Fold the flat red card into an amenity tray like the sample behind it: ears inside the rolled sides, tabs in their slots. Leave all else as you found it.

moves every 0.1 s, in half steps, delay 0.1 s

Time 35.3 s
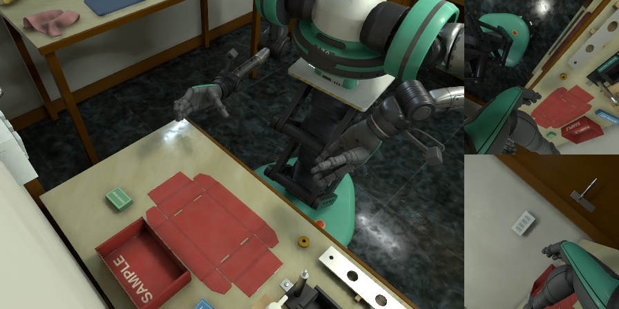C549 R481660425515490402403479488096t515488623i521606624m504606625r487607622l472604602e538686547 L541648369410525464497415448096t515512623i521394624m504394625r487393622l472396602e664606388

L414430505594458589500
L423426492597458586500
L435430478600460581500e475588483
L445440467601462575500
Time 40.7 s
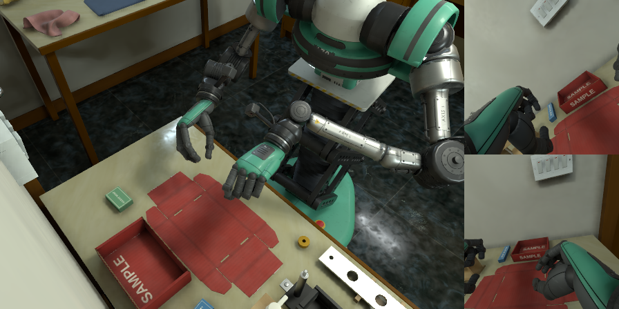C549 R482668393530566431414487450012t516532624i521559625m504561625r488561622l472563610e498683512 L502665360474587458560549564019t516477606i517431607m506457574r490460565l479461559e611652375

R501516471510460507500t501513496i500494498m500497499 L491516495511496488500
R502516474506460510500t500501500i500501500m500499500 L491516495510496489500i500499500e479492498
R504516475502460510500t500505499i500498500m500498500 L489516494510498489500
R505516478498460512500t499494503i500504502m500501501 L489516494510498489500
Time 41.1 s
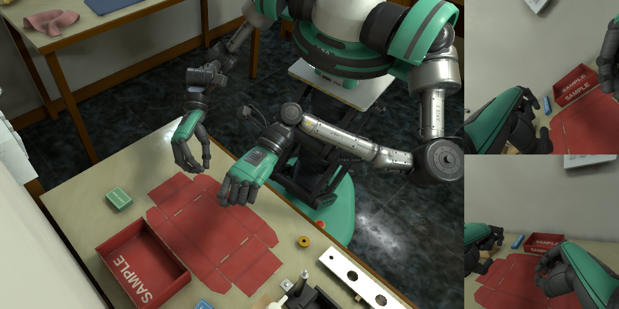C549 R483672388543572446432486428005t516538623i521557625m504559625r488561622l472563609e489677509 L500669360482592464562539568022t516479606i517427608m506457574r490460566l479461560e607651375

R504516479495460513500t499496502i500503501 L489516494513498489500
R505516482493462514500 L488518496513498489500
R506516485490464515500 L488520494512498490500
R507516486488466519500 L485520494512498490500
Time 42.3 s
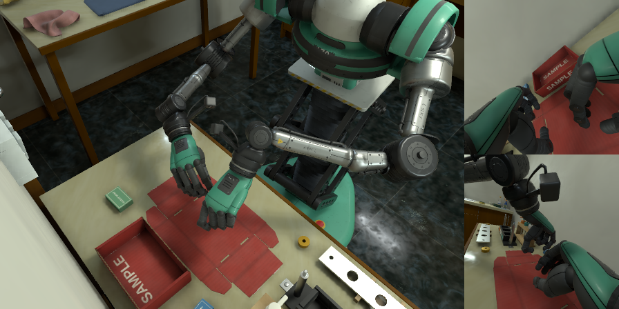C549 R486682381544579456505449414011t515534625i521560626m504560625r488561622l472563609e486672501 L492682357502600490566506574022t516479606i517427608m506457574r490460566l479461560e592651378

R506514497477478527500 L479522493513506496500
R507514499475478526500 L480522492513506496500
R507514499475478526500 L479522493513506497500
R507514499475480527500 L479524493514506498500
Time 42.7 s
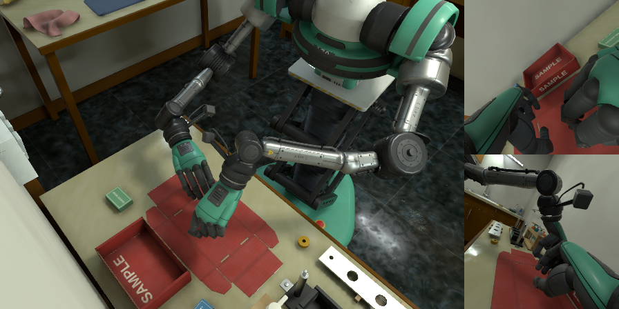C549 R487685380537578449528439426011t515534625i521560626m504560625r488561622l472563609e488674499 L488687355504600500569497572022t516479606i517427608m506457574r490460566l479461560e587650380

R505510498480484521500 L482518495512506499500
R503506499 L490508497
R500500500496496503500
R500500500499500502500
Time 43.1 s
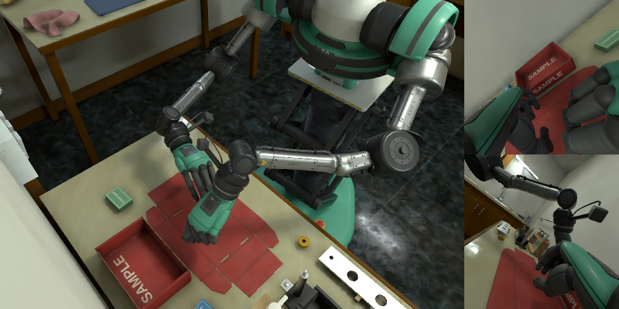C549 R488686380533576445539435434011t515534625i521560626m504560625r488561622l472563609e489675497 L485689355505600505571493570022t516479606i517427608m506457574r490460566l479461560e584650381

R500498500
hold
R501502498
R514514482
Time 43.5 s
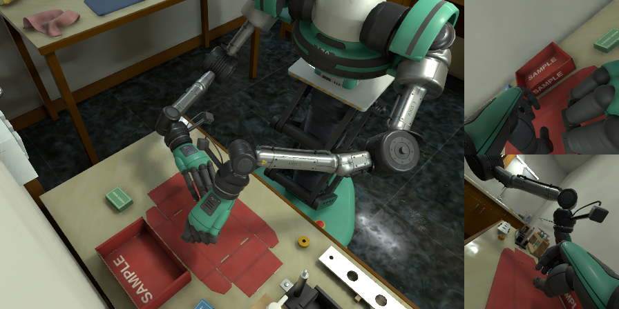C549 R488686380533576445539436434011t515534625i521560626m504560625r488561622l472563609e490675497 L485689355505600505571493570022t516479606i517427608m506457574r490460566l479461560e585650381

R525528465
R523538469
R509544487502500501500 L501500498
R500542500
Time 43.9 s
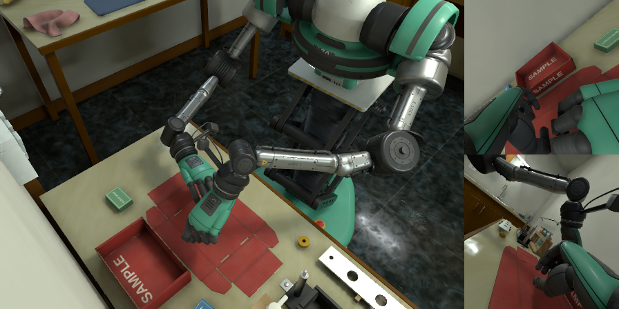C549 R491693375533577445539436434011t515534625i521560626m504560625r488561622l472563609e493676493 L485689355505600505571493570022t516479606i517427608m506457574r490460566l479461560e585650381

R499534506 L498500504
R496518525 L485500517
R493512548t500495501 L468500531
R489508564t501491502 L455500540
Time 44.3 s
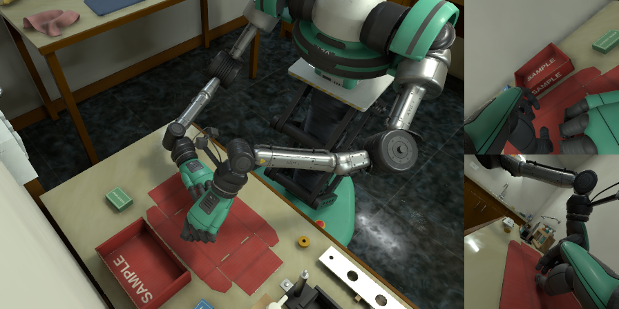C549 R490697379533577445539436434004t515541623i521560626m504560625r488561622l472563609e493677497 L482689358505600505571493570022t516479606i517427608m506457574r490460566l479461560e582650383

R487506568t501489502 L454500541e458488521
R487506568t500487503 L456504541
R488504566t500486503 L457506539
R488506566t500485504e495504563 L456510538
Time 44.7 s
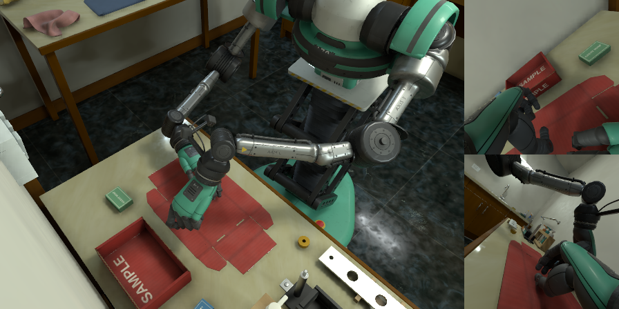C549 R488697392532577444539436434005t515540622i521560626m504560625r488561622l472563609e493680509 L474690366505600505571493570022t516479606i517427608m506457574r490460566l479461560e574648388

R489508560t500484504e496500556 L455514535
R491516536t500483504 L460526529
R495524506t500482504 L467532521
R498524495t499479504 L481526510
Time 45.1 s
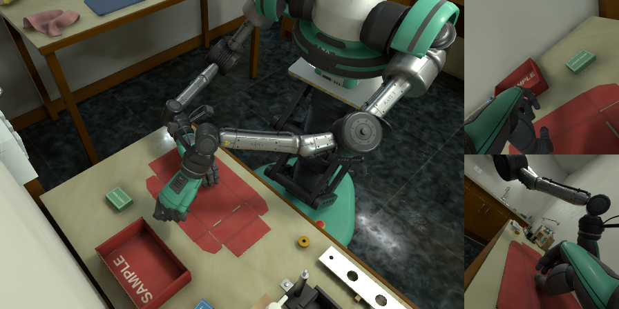C549 R486697399533576444539435434004t517541622i521560626m504560625r488561622l472563609e492680515 L466694372505600505571493570022t516479606i517427608m506457574r490460566l479461560e566647394

R501522494t498477504 L492512503
Rt497475505
Rt496472505
Rt495471505
Rt494470505
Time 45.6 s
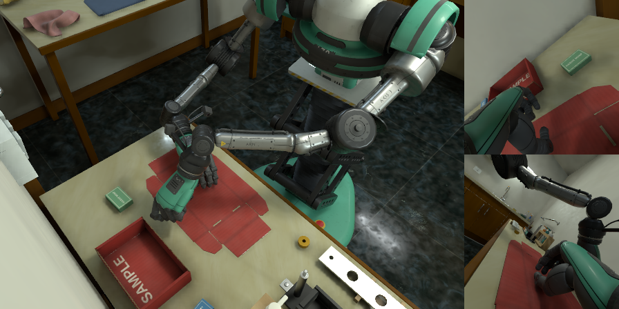C549 R486697399533576444539435434004t518541622i521560626m504560625r488561622l472563609e492679515 L465696373505600504571493570022t516479606i517427608m506457574r490460566l479461560e565647395

Rt494468504
Rt493467504 L497504494
Rt493466504
Rt493465503
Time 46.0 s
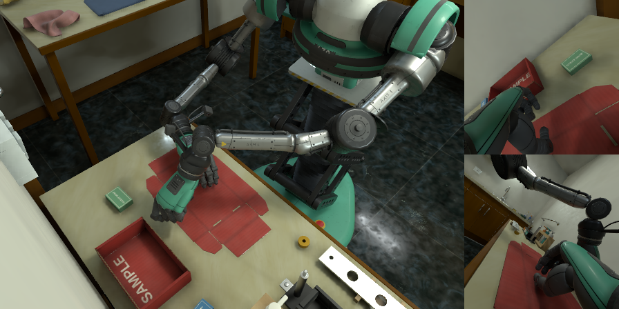C549 R486697399533576444539435435006t517539623i521560626m504560625r488561622l472563609e492679515 L465696372505600504571493570022t516479606i517427608m506457574r490460566l479461560e565647395

Rt493464503
Rt492464503 L497502496
Rt492463503
Rt492463502 L496508498501502498500
L496524500501506498500
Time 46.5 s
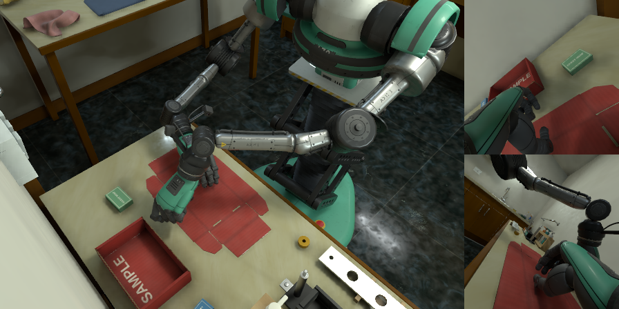C549 R486696399533576444539435435007t516537623i521560626m504560625r488561622l472563609e492679515 L465696372505600505572493570022t516479606i517427608m506457574r490460566l479461560e565647396

Rt492464502 L496536500500508500500
L497538501
L503526504
L508514506
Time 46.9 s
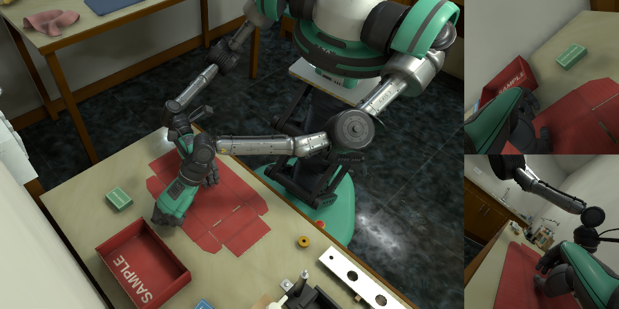C549 R487696399533576444539435435008t516537623i521560626m504560625r488561622l472563609e492679514 L464701373505600504574494567022t516479606i517428607m506457574r490460566l479461560e565649396

Rt491464502 L515512510
L515512510
L513510509
L508504506i500502502
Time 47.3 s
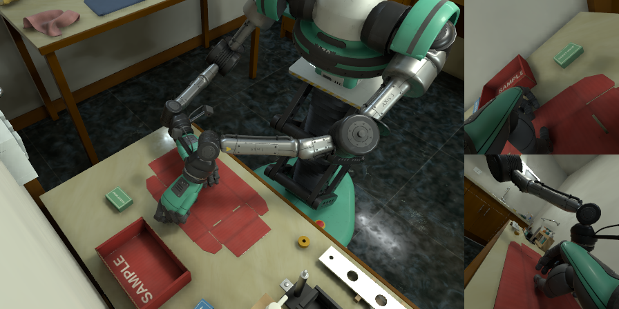C549 R487696399533576444539435435008t516537623i521560626m504560625r488561622l472563609e492679515 L467701375504600503574495567024t516479606i516423607m506457574r490460566l479461560e568652395

L507498504i500505501
Rt491463502 L507488504i500508500
L509482505i500510499
L511476506i501512498
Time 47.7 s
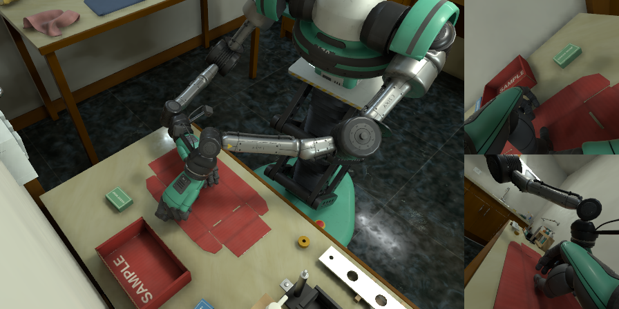C549 R486697399534576444539435435007t517538622i521560626m504560625r488561622l472563609e492680515 L468699376504600504574494567026t516479606i515419610m506457574r490460566l479461560e569652394

L514478507i502514496
Rt489462502 L513480509i502516495e510494485
L508486502i502517494
L497496485i502518494
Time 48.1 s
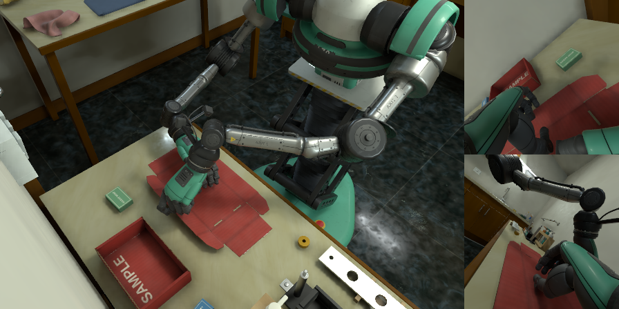C549 R487697399534576444539435435008t517537622i521560626m504560625r488561622l472563609e492680515 L469693377504600503574495567024t516479606i516423608m506457574r490460566l479461560e571650391

Rt488463502 L488510467i502515495
L489524456i501510497
L492526460i499496502
L497520476i498491503
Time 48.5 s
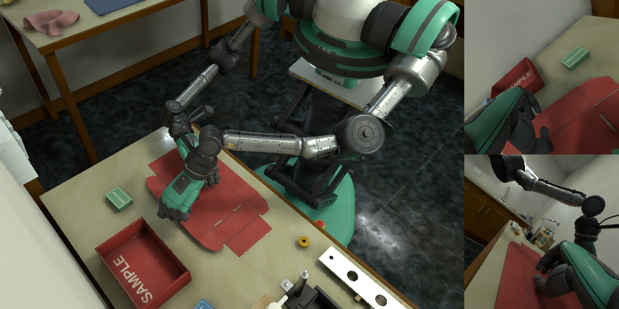C549 R487696399533576444539435435008t516537622i521560626m504560625r488561622l472563609e492680515 L468696370505600504574493567017t516479606i518436605m506457574r490460566l479461560e569649392

Li498491503
L497502496
hold
hold
hold
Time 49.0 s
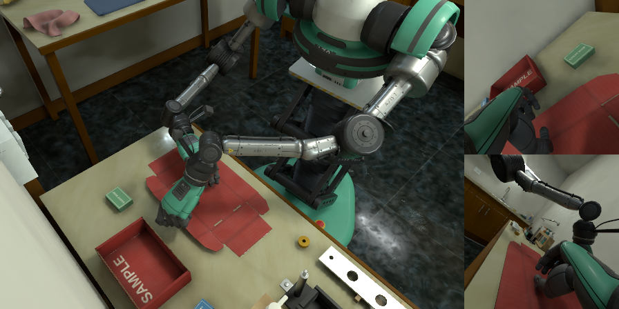C549 R487696399533576444539435435008t516537622i521560626m504560625r488561622l472563609e492680515 L468697370505600504574494567022t516479606i517428608m506457574r490460566l479461560e569649392

L495504497
L494504499
L494504499
hold
Rt489464502
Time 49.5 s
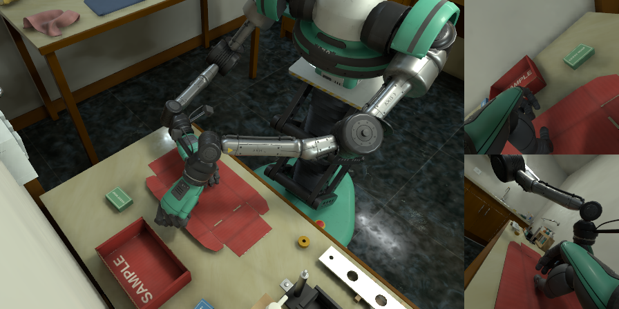C549 R487696399533576444539435435008t516537622i521560626m504560625r488561622l472563609e492680515 L468697370505600504574494567022t516479606i517427608m506457574r490460566l479461560e568649393

hold
L497506496
L510518489
L525534482501498498500
L538532484
L541516494
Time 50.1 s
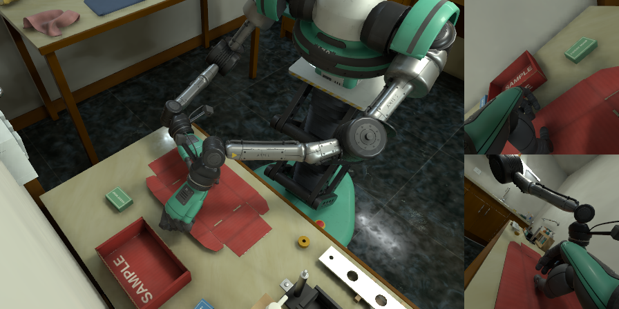C549 R487696399534576444539435435008t516537622i521560626m504560625r488561622l472563609e492680515 L472701368505600504573493568022t516479606i517428607m506457574r490460566l479461560e572652391

L538492504
L532476508t500499500i500502500
L528470510t500498500m500500499
L531476514t501494499i502510497m500500497r500500497l500500498
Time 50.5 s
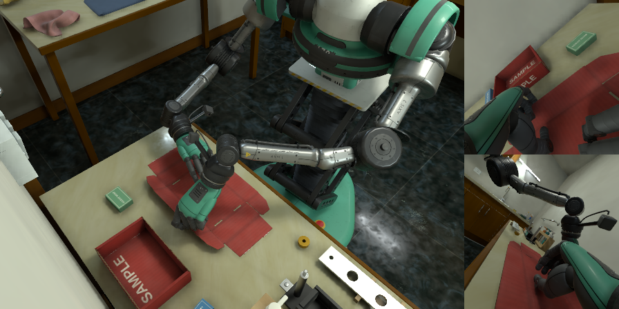C549 R487697399534576444539435435008t516537622i521560626m504560625r488561622l472563609e492680515 L479697369505600504574494567023t516478606i516424609m506456574r490460566l479461560e580654386

Rt488464502 L534484517t501490498i502515494m500500497
L532494521t501488497i503518492m500500497r500500497l501500497
L530508520t501492497m500500497r500500497e528508490
L523516521t501495498i502510496m500500497r500500497l501499498e524508492
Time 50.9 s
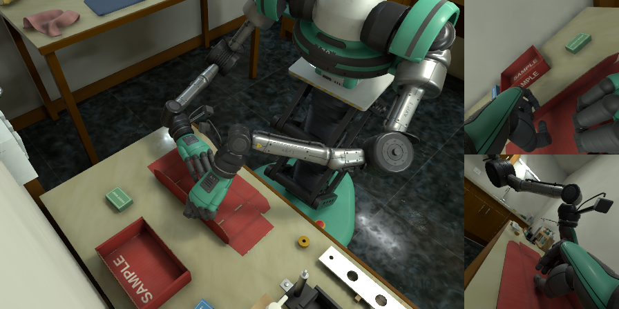C549 R487696399534576444539435435008t516537622i521560626m504560625r488561622l472563609e492680515 L485694373505600504573494568004t518466603i518437604m506457569r490460562l479461556e586655384

L518516518t500497499i501506499m500500497r500500497l500500498
L513518514t499509504i498494505m500500502r500500502l500500502
Li498491506m500500506
Li498490506m500500506
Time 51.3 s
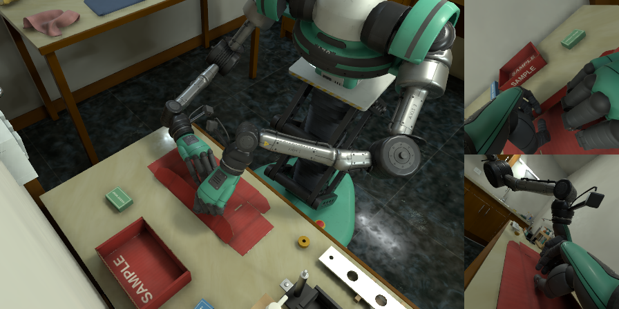C549 R487696399534576444539435435008t516537622i521560626m504560625r488561622l472563609e492680515 L488696377505600504573494568009t517471606i518436605m506457570r491460563l479461557e589656383

Rt488464502 L495500493i498492505m500499504r500500502l500500502
L487484486t500502500i498493503r500500502
R494512499 L484466483t500503500i499495502m500500501r500500502l500500502
R494492499 L488452485500500500500
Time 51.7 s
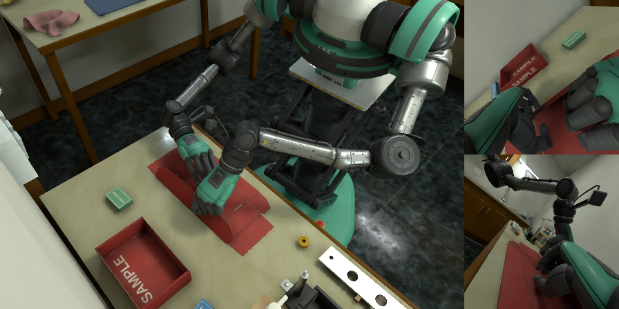C549 R487696399534576445539435435009t515536623i521560626m504560625r488561622l472563609e492680515 L487692375505600504573493568019t517475606i516426610m506456574r491460565l479461559e587655383

R492476498 L509458500495500506500t500503500i500499499
R494470499t492471500 L533470519488500514500t500499500i499492501
R484478483500502500500t497481499 L551484536485500517500t500497499i500499500m500500498r500500499l500500499
R470486462500504500500t501492500 L558488546485500515500i500503499m500500497r499500497l500500497e565516487
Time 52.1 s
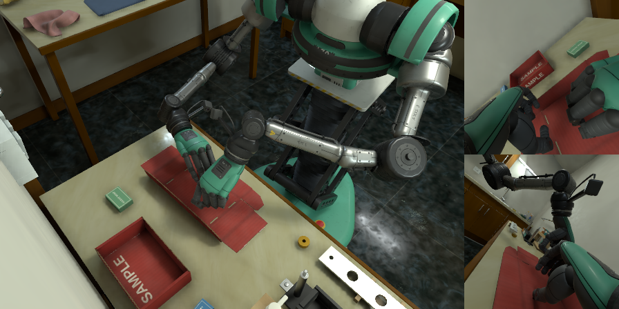C549 R485691397533577445539436434037t506508625i521560626m504560625r488561622l472563609e490678514 L492685378498600497573503568021t517475606i515421611m506457574r491460566l479461560e594656381

R462498456500504500500t503503501 L557494552489500512500t500504500i501502497m500500501r500500501l500501500e556512493
R465508464t507521501 L552502556494500508500t499505501i500501498m500500502r500500502l500500501e546512499
R477518479t507525499 L543510561i500503499r500500502e529516506
R490524493t506520498 L531518566t500497499i501506498m500500499r500500499l500500499e512520508
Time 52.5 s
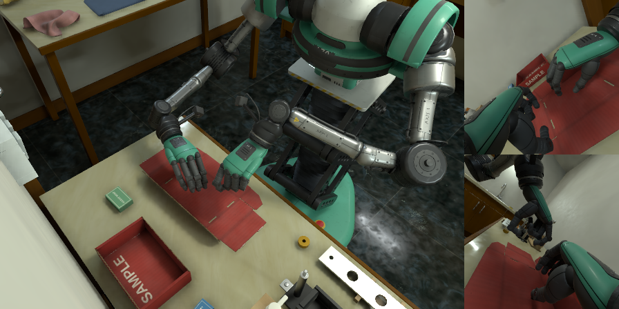C549 R478692390532577445538436433022t512523626i521560626m504560625r488561622l472563609e489676505 L502685388491599492573512567023t516478607i516425608m506457574r490460566l478461559e603658380

R500528500 L514528564500500500500t500501500i500501500m499500500r499500500l501500500e494522515
R500528500 L496538563t500501500i500500501
R501528503 L480542557i500499501r500500501l500500501
R504530505 L472546551
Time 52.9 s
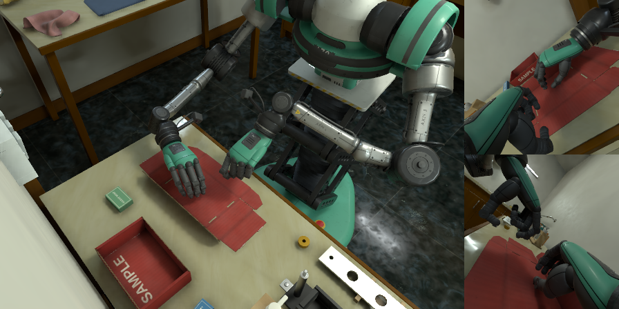C549 R478696390532577444537436433007t515538623i521560626m504560625r488561622l472563609e490677504 L502692401491599491573513567022t516478606i517427608m506457574r490460566l479461560e600663384

R507526504 L476534533m501500500
R506520501t500490503
Rt500486505
Rt501483505
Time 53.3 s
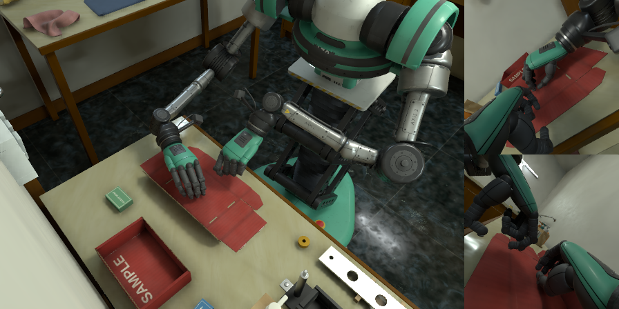C549 R478698391532576444537435433001t514544621i521560626m504560625r488561622l472563609e490677505 L499696405491599491573512567022t516479606i517427608m506456574r490460566l478461560e597665387

Rt501481506
Rt501479506
Rt502477506
Rt502475505 L501500498
Rt502473505 L503498499
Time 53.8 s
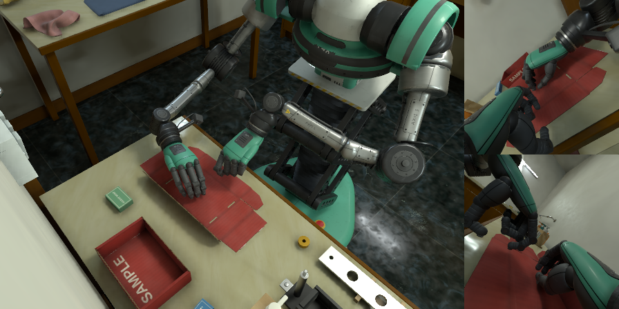C549 R478697391532576443537435434002t514543622i521560626m504560625r488561622l472563609e490677505 L499696405491599491573512567022t516479606i517427608m507456574r490460566l478461560e597665387

Rt502472505
Rt502470505
Rt503469504
Rt503468504
Rt503467504 L487508504500498500500
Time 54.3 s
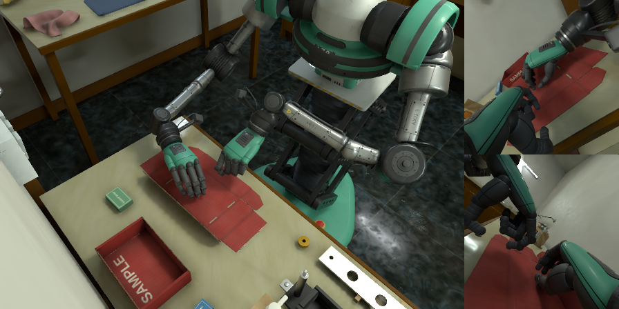C549 R478697390532576443537435434005t515540623i521560626m504560625r488561622l472563609e490677505 L500696405491599492573512567022t516479606i517427608m507456574r490460566l478461560e597665387

Rt503466504 L462524521500492500500
Rt503465504 L449536530500490500500
Rt503464503 L462534521500492500500e460508524
Rt504464503 L481524502
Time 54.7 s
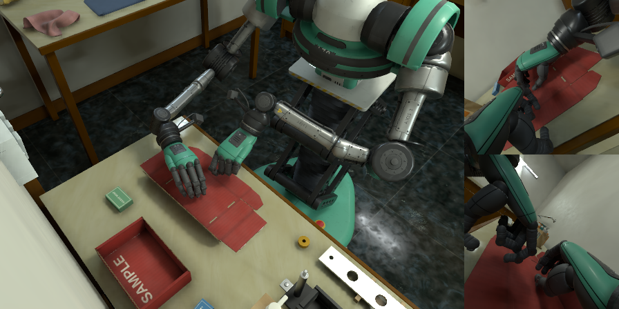C549 R479697390532576443537435434006t515539623i521560626m504560625r488561622l472563609e490677505 L493701409492599491570512571022t516479606i517427608m507456574r490460566l478461560e590668392

L489514487
Rt504464503 L487512482
L483512480t501501502
Rt505464503 L486510484
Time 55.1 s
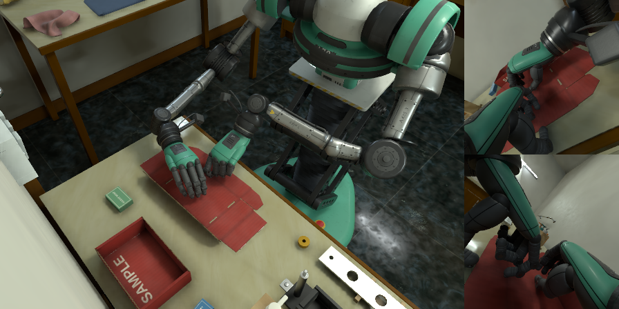C549 R479696390531576443537435434008t514537622i521560626m504560625r488561622l472563609e490677504 L491701408491599492569512571022t516479605i517427608m507456574r490460566l478461560e588667392

Rt506464503 L489504483
L489496483
L486488484t502498501
Rt507464503 L484480483t501496500
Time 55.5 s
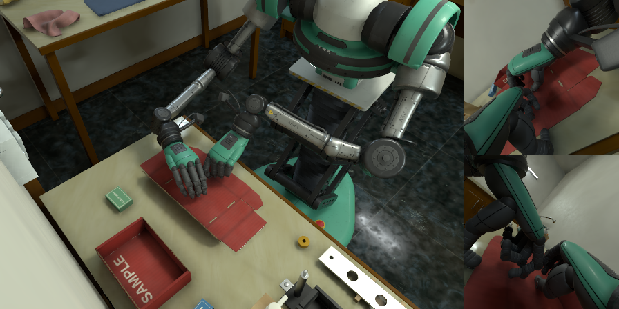C549 R479696390531576443537435434009t514536622i521560626m504560625r488561622l472563609e490677505 L490700407492599492569512571026t517482608i517427608m507456574r490460566l478461560e588666392

L484472483t501494498
L485472481t500491497
Rt508463503 L485474481t500489495
Rt508464503 L493480483t499488495
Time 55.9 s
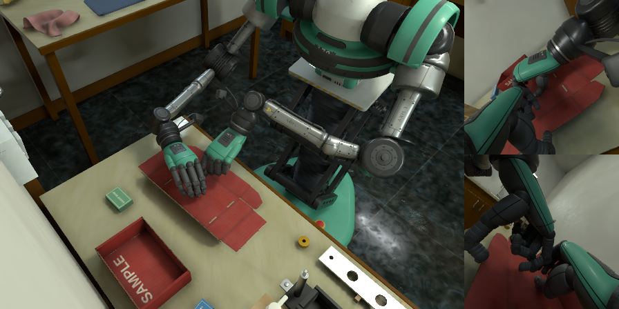C549 R479696390531576443537435434009t514536623i521560626m504560625r488561622l472563609e490677504 L488696406492599492569512571029t518486610i517427608m507456574r490460566l478461560e586665391

Rt509464503 L511488492t500487494
L530504502t499488495
Rt509465503 L541520508t499499500e535508489
L537524503t499505502
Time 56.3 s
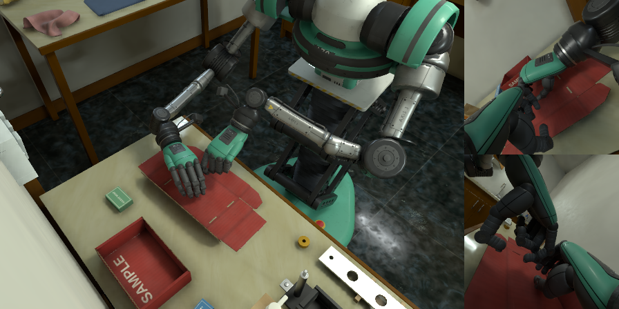C549 R478696390531576443537435434009t516536623i521560626m504560625r488561622l472563609e490677505 L492694406491599491569513571016t518473603i517427608m507456574r490460566l478461560e590665390

L521518499
hold
Rt508466503 Lt500501501
hold
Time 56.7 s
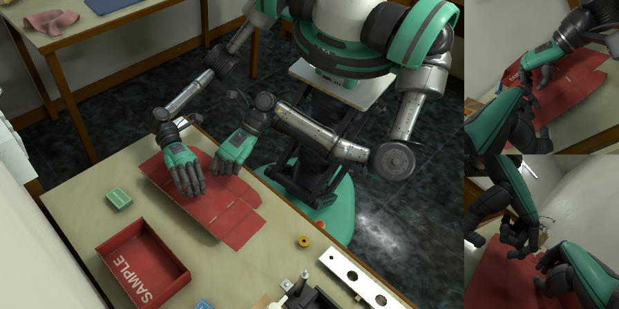C549 R478696390531576443537435434009t516536623i521560626m504560625r488561622l472563609e490677505 L496697406491599491569513571021t517478606i517427608m507456574r490460566l478461560e592666389

hold
Rt507465503
Le501508507
Rt506466503 L498500499e506532528
L498500499e510552550
Le512560565
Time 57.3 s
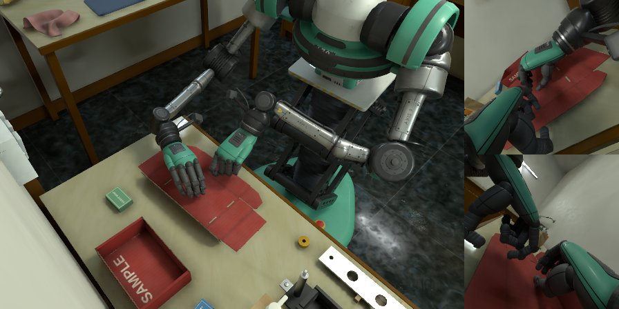C549 R478696390531576443537435434009t516536623i521560626m504560625r488561622l472563609e490677505 L496697406491599491569512571021t517478607i517427608m507456574r490460566l478461560e593671394

Rt505465503 L498500499e508558572
Rt505465502 Le506554575
Le503548581
Rt505465502 Le501540584
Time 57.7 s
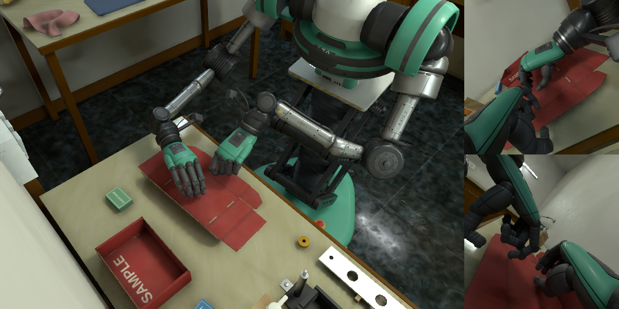C549 R478696390531576443537435434009t515536623i521560626m504560625r488561622l472563609e490677505 L496697406491599492569512571021t517478607i517427608m507456574r490460566l478461560e595682409

L499500497e500528565
Rt504465503
hold
Rt505466504
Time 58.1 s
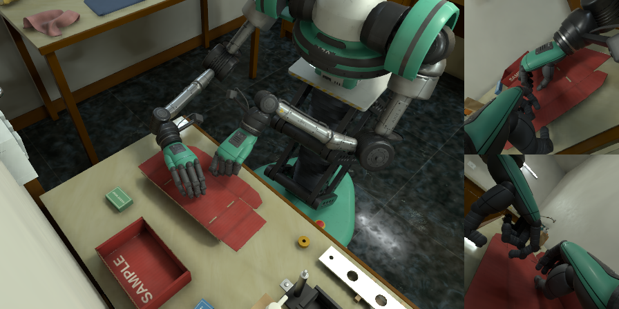C549 R478696390531576443537435434009t515536622i521560626m504560625r488561622l472563609e490677505 L496697406491599491569512571021t517478607i517427608m507456574r490460566l478461560e595686417

Rt504467504
hold
Rt504468503 L500510496
L506526488500498500500e517496480
L512536481e524492463
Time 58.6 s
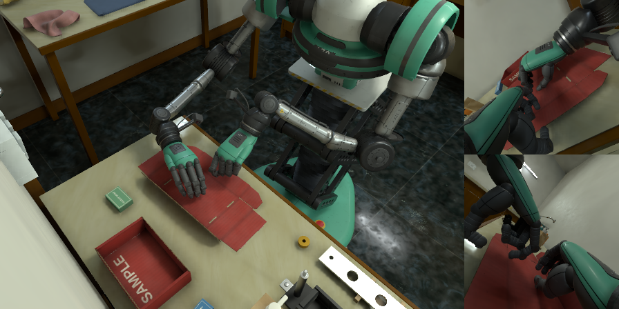C549 R478696390531576443537435434008t514537622i521560626m504560625r488561622l472563609e490677505 L496699405491599491569512571021t517478607i517427608m507456574r490460566l478461560e596686416

L513532475e525490461
L509520473e517494475
L507516470501498498500e515496485
Rt505468504 L504510471t499502502
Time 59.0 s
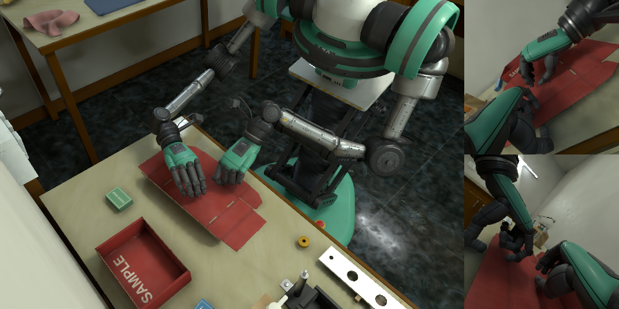C549 R479696390531576443537435434008t514537622i521560626m504560625r488561622l472563609e490677505 L498702401491599491568512572020t518477605i517427608m507456574r490460566l478461560e600684410

L507500470t498502502
L505490469t498502502
Rt505469504 L502486470t498502502
L498482470
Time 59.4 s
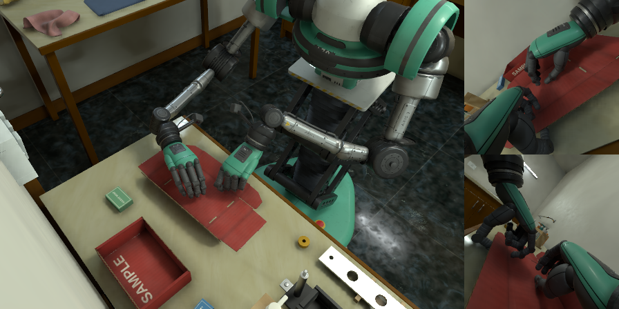C549 R478696390531576443537435434008t514537622i521560626m504560625r488561622l472563609e490677505 L499700395492599491568512572023t517480607i517427608m507456574r490460566l478461560e600683408

L497484471t499500500
L493482469t500497498i500502499
R505526503 L491478466t500493497i500505498m500500498r500500498l501500498
L490480468t500489496i501508497m500500497r500500497l501500497
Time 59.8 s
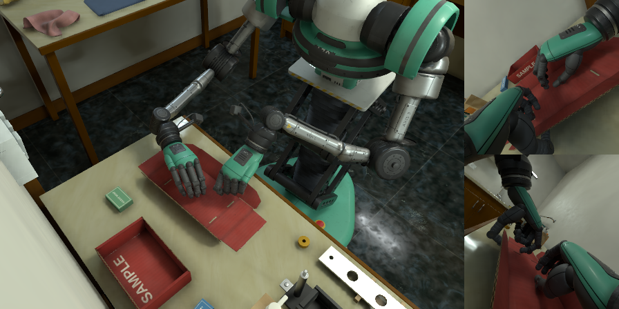C549 R478696390531576443537435434008t514537622i521560626m504560625r488561622l472563609e490677505 L499696390492599491568512572022t517480607i517430607m507456574r490460566l479461559e599682405

L492488480t500488496i501508497m500500497r500500497
Lt499499500i499496502m500500502r500500502l500500502
Li499494503m500500502r500500502l500500502
Rt505470504 Lt499503501m500500502
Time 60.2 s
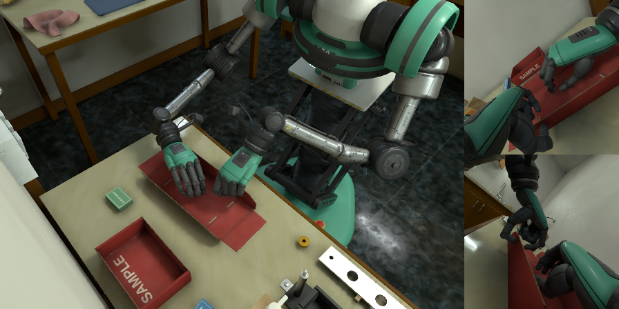C549 R478696390531576443537435434008t514537622i521560626m504560625r488561622l472563609e490677505 L498695388492599491568512572018t517477606i517431607m507457573r490460566l479461559e599681404

hold
L497502496i500501500
R504526502504488500500 L493500492t500496499i500503499
R504526502504474500500 L489500486t500493498i501506498m500500497r500499498l500500498
